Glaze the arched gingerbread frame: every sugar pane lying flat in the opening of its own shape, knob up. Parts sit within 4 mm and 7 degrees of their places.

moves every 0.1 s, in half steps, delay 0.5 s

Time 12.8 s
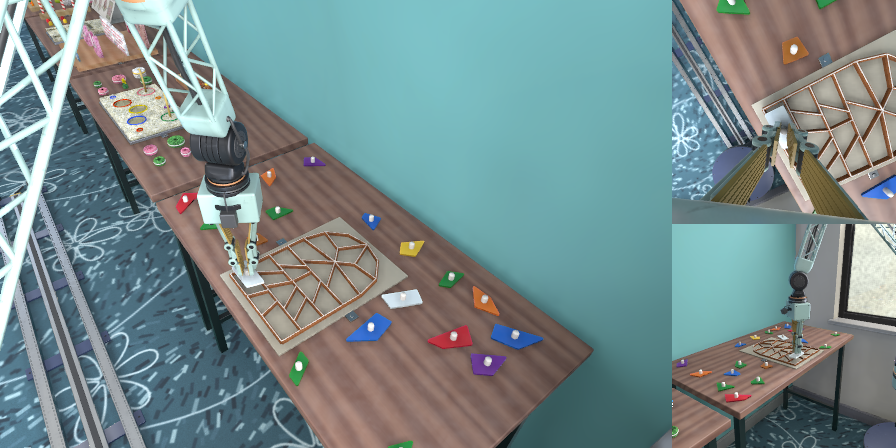C542 R442702439501600499600499502013e427509395

R500536503
R500526500
R501518499
R501516501500500500516
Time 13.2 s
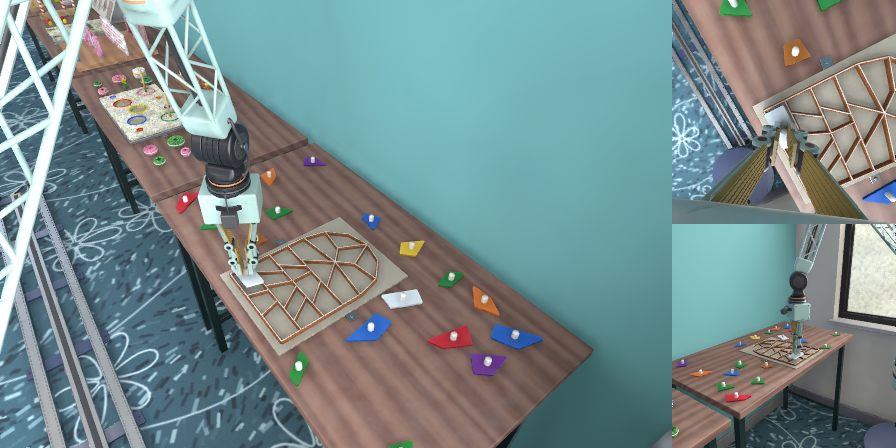C542 R442703439500600500600500502013e427509396

hold
hold
hold
R500498500
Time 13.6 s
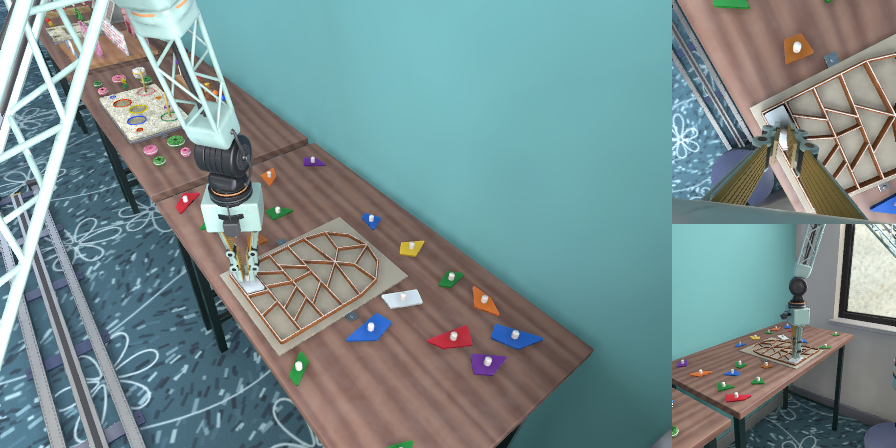C542 R442709439500600500600500503013e429514400

R500486500
R500472500
R500468508500496500500
R499476520500490500500
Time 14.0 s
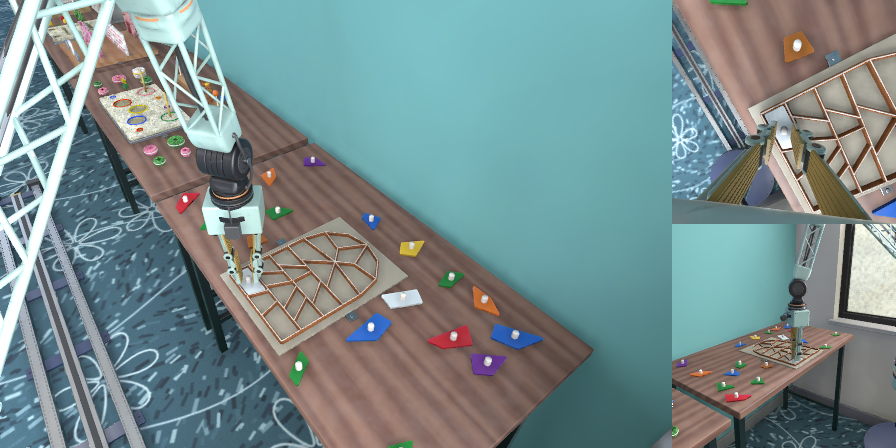C542 R442711439500600500600500503029e429515401

R498488540500480500500
R497492559500468500500
R497498578500458500500
R498500591500452500500
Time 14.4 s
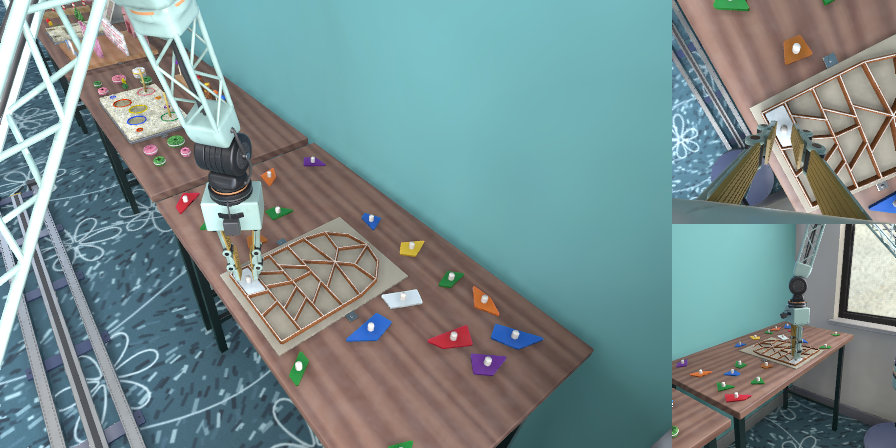C542 R442707439500600500600500503029e429513399

R499504595500450500500
R498506593503450500500
R497506586503454500500
R497506575504460499500
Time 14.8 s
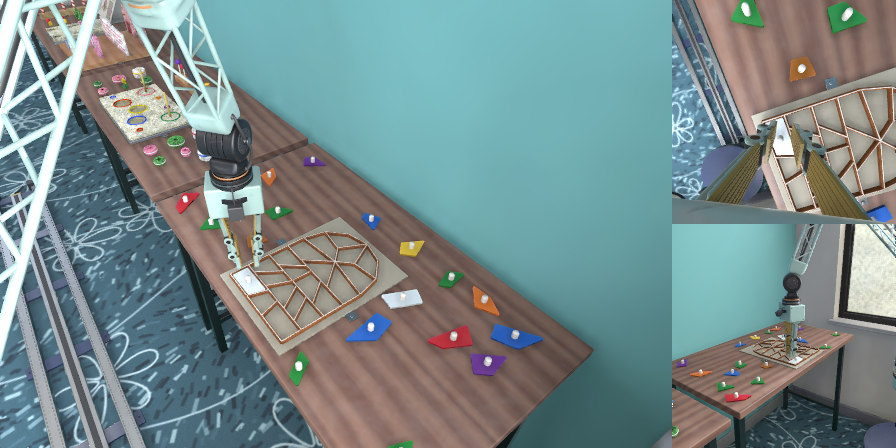C542 R442704447500600500599500516030e427513399

R499508552504470499500
R500508533504482499500
R501506516503492500500
hold
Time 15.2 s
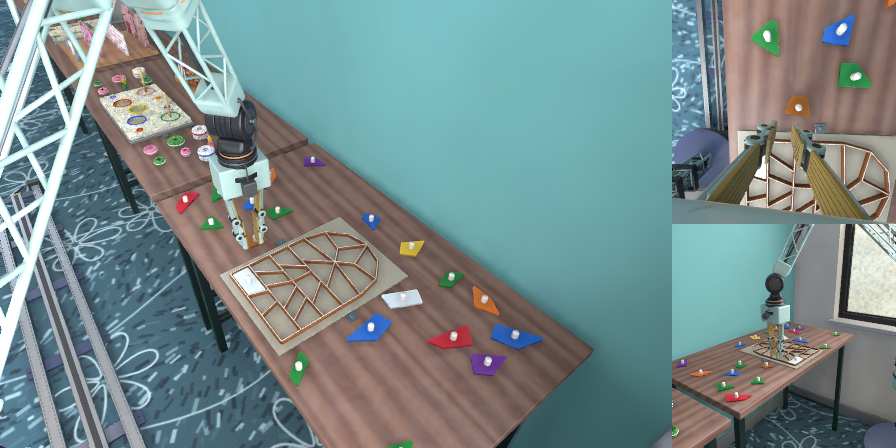C542 R442705468500600498584501554030e425520407

R500500500503500500500
hold
R500502500
R500514500
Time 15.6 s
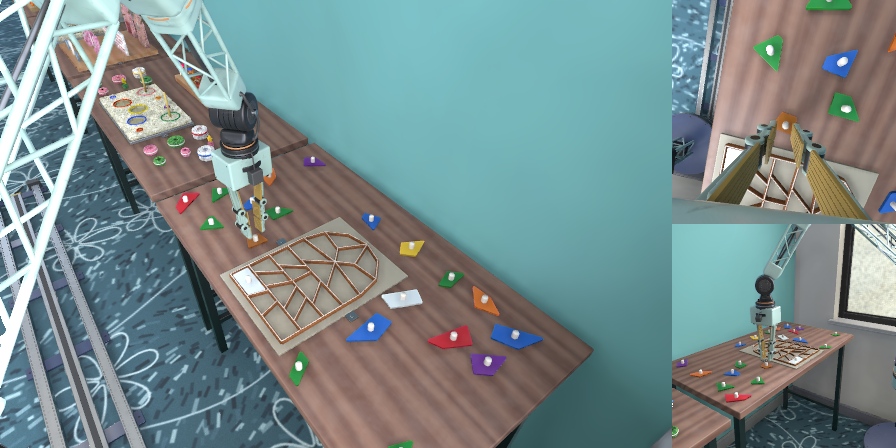C542 R441706478500600499573501569029e424526412

R500526500
R500530500
R500524500500500500482
R500514500
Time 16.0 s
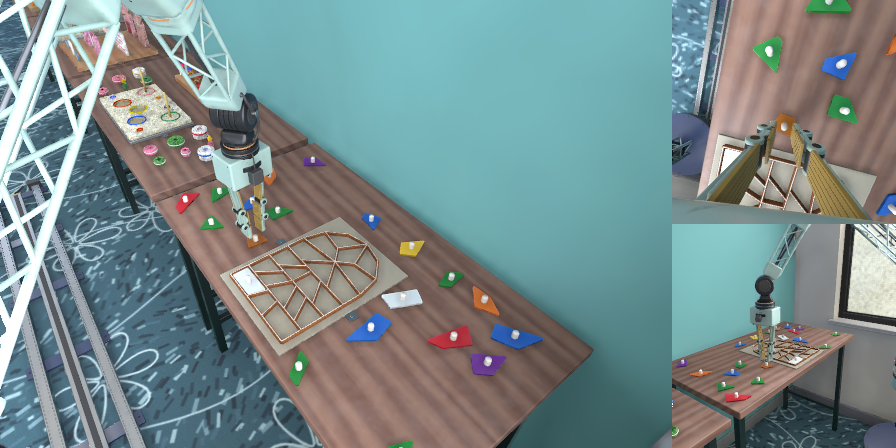C542 R441706479500600500572500569030e424526412

hold
hold
hold
hold
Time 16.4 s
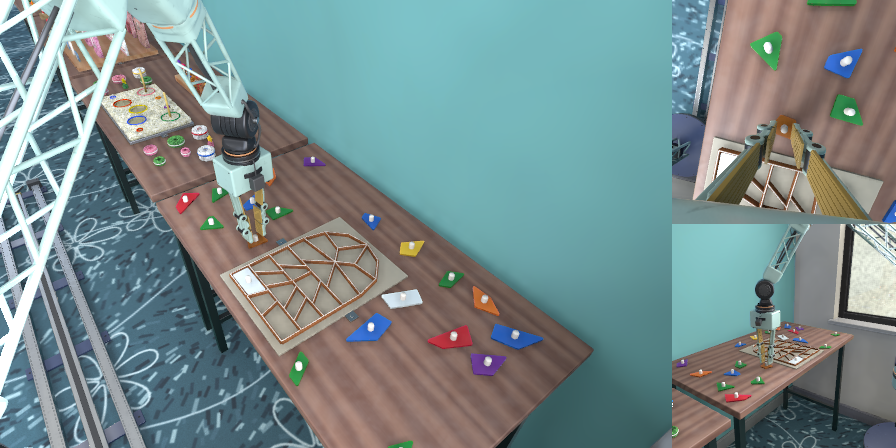C542 R441711479500600499572500569030e425529414

R500496500
R500484500
R501468499
R502454490500506500500
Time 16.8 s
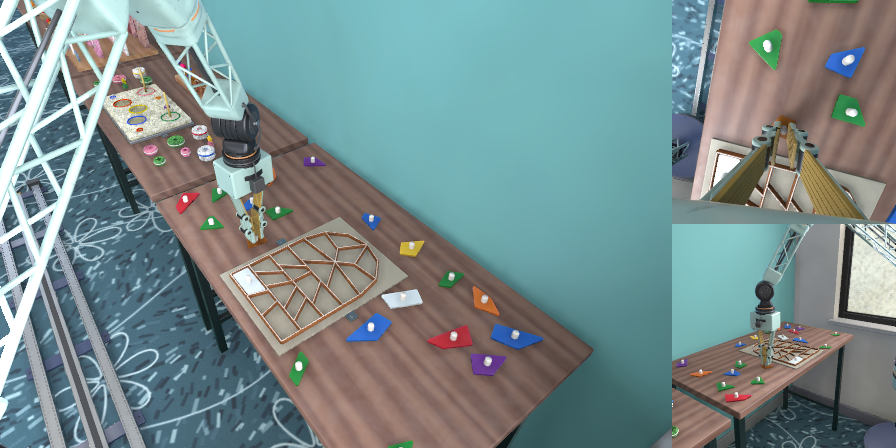C542 R441712479500600500572500569013e425530415

R505452479500516500500
R510458454500532500500
R514470431500548500500
R520482412500566500500
R522490399499576501500
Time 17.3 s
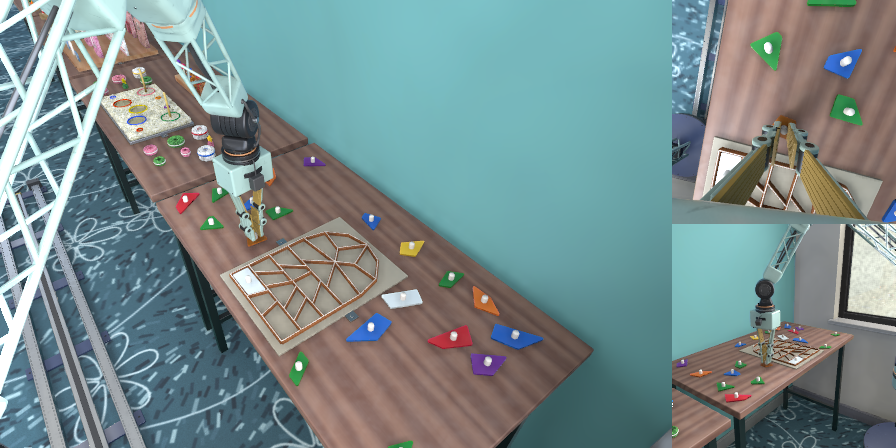C542 R442709478500600500572500569013e424528413

R524498392497580503500
R524500392496582501500
R523506394496582501500
R521508395496580501500
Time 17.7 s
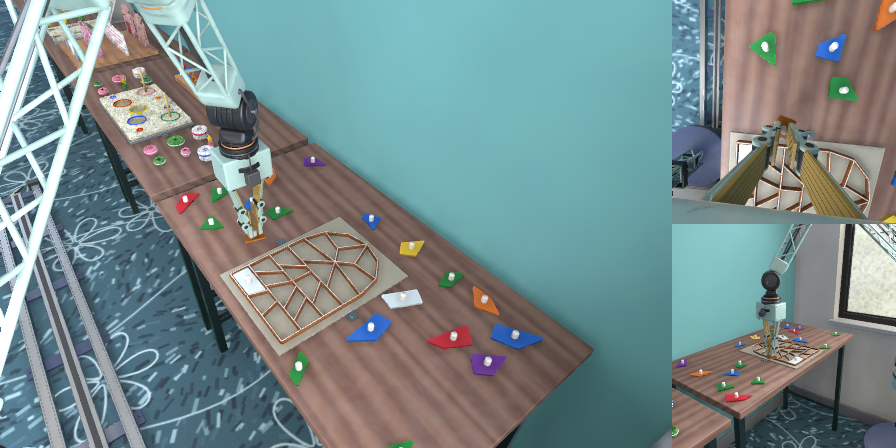C542 R443701472500600500583500556013e425518405

R519510402496572501500
R519510416497562500500
R513512440496546498500
R508510461494530500500
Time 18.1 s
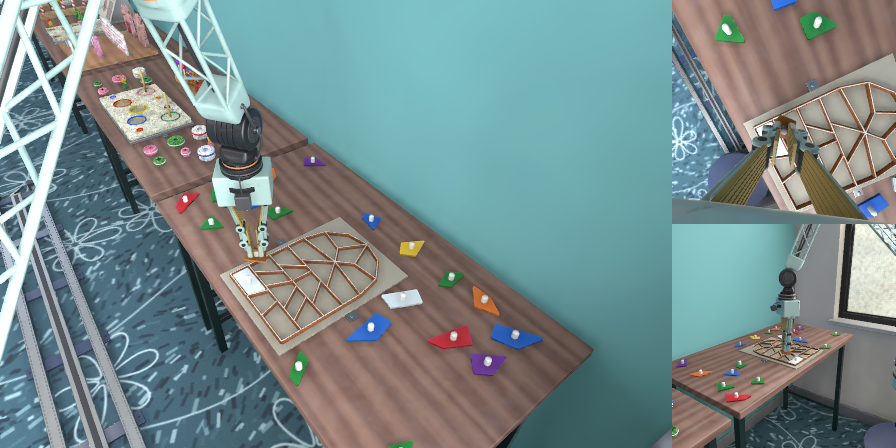C542 R448699448500600502600500497013e430510396

R504506483496516501500
hold
R500500500497500500500
hold
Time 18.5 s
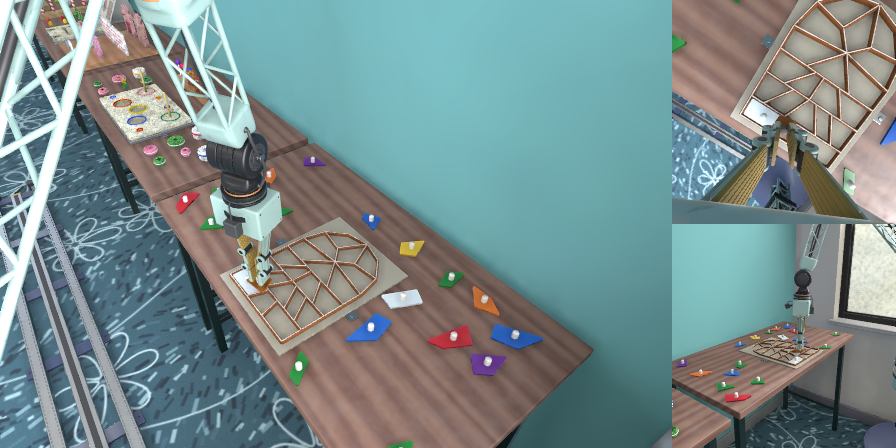C542 R452701428500600502585501447013e436506389

hold
R500516500
R500532500
R500538500
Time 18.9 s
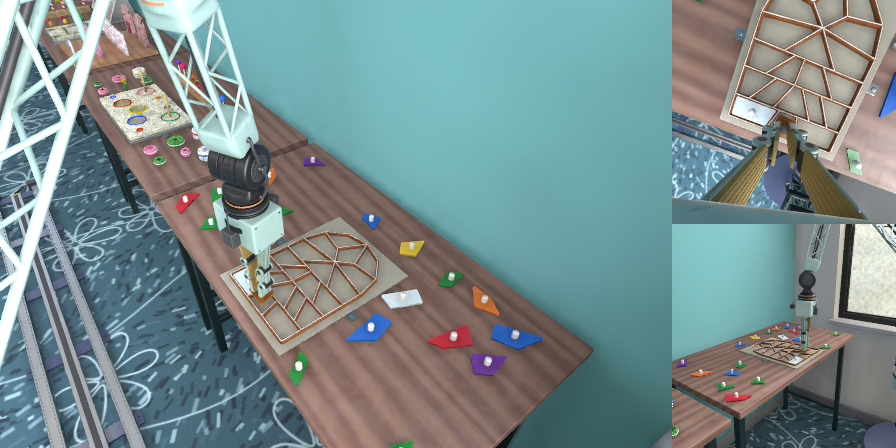C542 R453703423499600501576501435013e438506388

R500528500
R500518500
R500514500501498499516
hold
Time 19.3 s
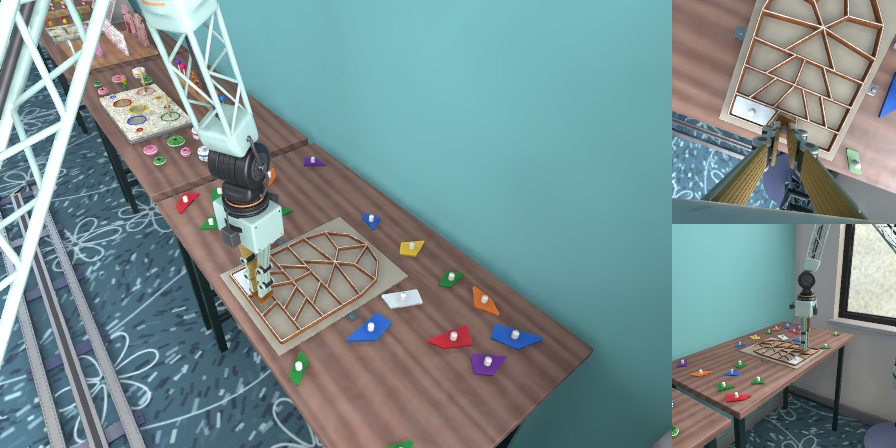C542 R453703423500600500576500435013e438507389

R500502500
hold
hold
hold
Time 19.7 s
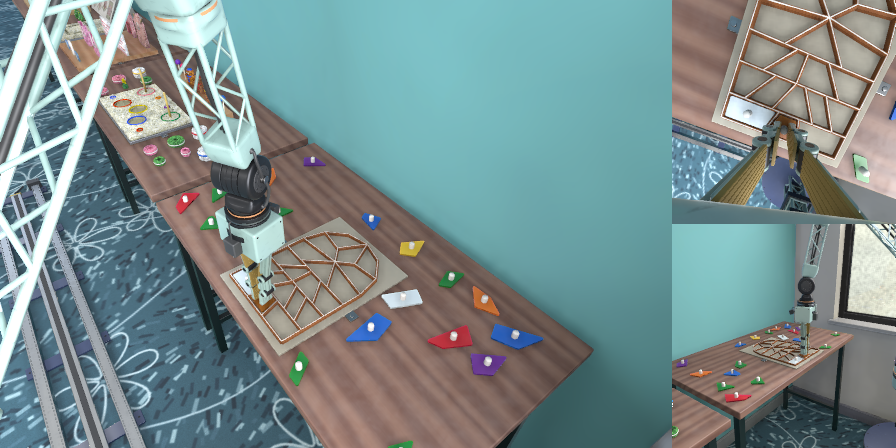C542 R453710423500600500576500435013e440512394

R500498500
R500484500
R501470499
R507464496500498500500
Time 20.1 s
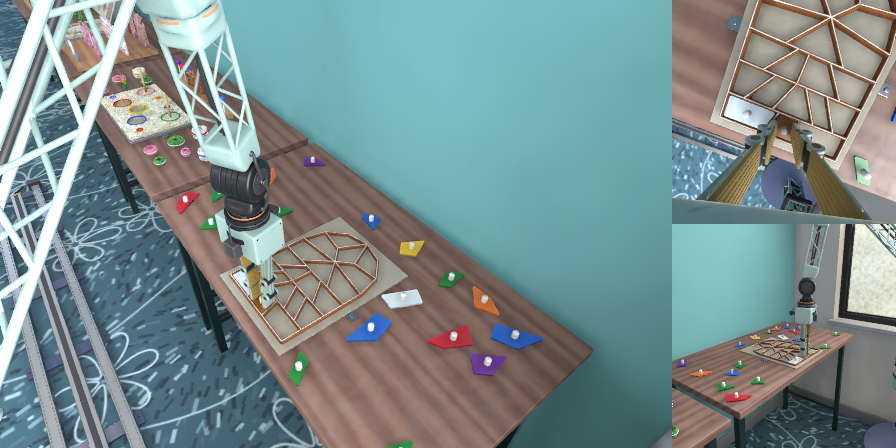C542 R453711423500600500577500436029e440512394

R520472493500494500500
R543480488499486501500
R565484482499478501500
R586490476500470500500
R598496471500464500500
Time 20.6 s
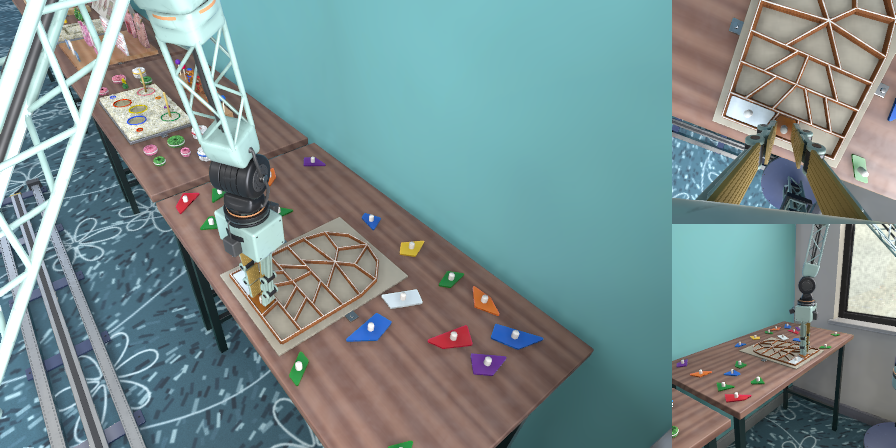C542 R453708423500600500577500436029e439510392

R604500469499462499500
R604502469500462497500
R604500469500464497500
R604502469499464496500
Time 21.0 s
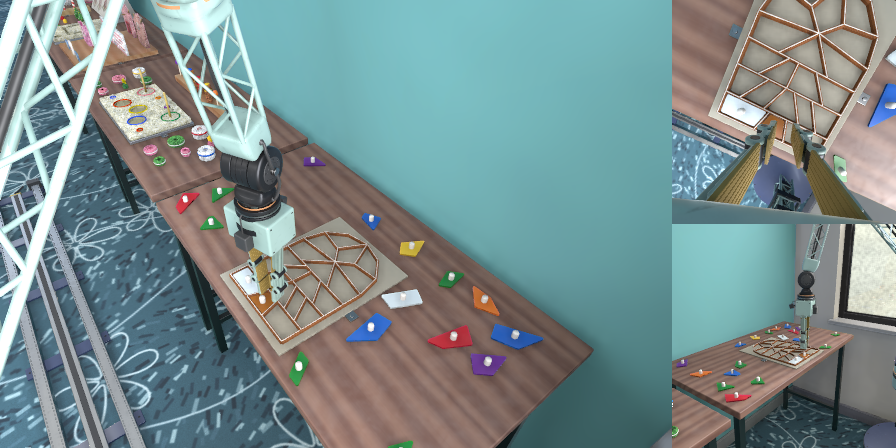C542 R461703420500600500583500444030e443507386

R605506470499462496500
R602510470499462496500
R595512471499466496500
R579514477499472496500
